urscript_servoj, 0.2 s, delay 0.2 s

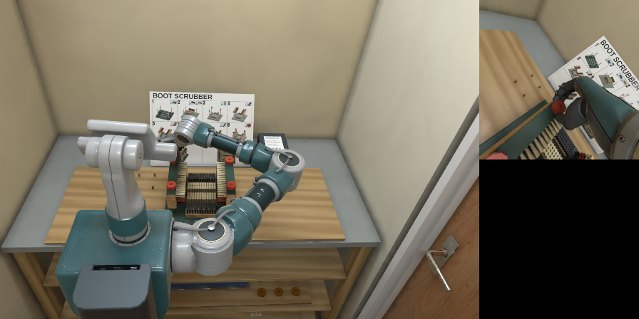R joints 88 42 -84 107 66 -66 42, 565 -36 156, 0 1 -100, 88 47 1, 18, tips 3 31 122, 25 60 123, 7 68 125, -10 42 57, -22 41 52. Torso joints 683. Base. Camera -424 -153 996, 76 -10 -64, -6 -100 7
servoj([1.5272, 0.7360, -1.4593, 1.8745, 1.1524, -1.1445, 0.7252])
rq_move(207)
set_thumb([0.003, 0.031, 0.122])
set_index([0.025, 0.060, 0.123])
set_middle([0.007, 0.068, 0.125])
set_ring([-0.010, 0.042, 0.057])
set_little([-0.022, 0.041, 0.052])
set_torso([0.683])
set_base([0.000, 0.000, 0.0000])

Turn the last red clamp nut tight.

servoj([1.5329, 0.7295, -1.4606, 1.8641, 1.1485, -1.1581, 0.7354])
rq_move(239)
set_thumb([0.018, 0.048, 0.118])
set_index([0.023, 0.056, 0.122])
set_middle([0.005, 0.058, 0.122])
set_ring([-0.011, 0.042, 0.057])
set_little([-0.021, 0.041, 0.051])
set_base([0.000, 0.000, -0.0008])
